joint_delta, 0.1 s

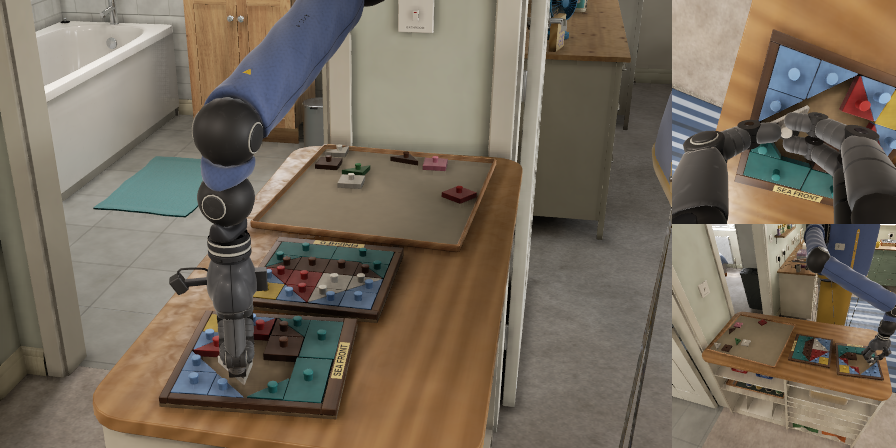R joints 90 -2 -113 75 -68 5 -118, 767 177 49, 0 1 -100, 27 -96 -1, 2, tips 0 -15 158, 15 10 160, -15 10 160. Torso joints 831. Base. Camera 439 1244 777, 15 -90 -42, -99 -16 -2

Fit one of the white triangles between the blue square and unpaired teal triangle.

R498499498498503499494498t500502499i500498499m500498499 B500500500
